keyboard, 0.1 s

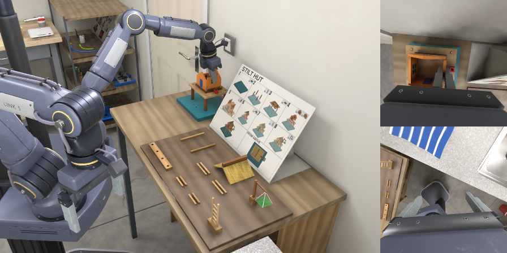R -191 523 517, 0 100 0, -55 0 -83, 110. L 103 671 1446, 19 98 9, 46 0 -89, 5. Base. Camera 827, 0 54 84, 100 0 0

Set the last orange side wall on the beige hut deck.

L> f2 x5
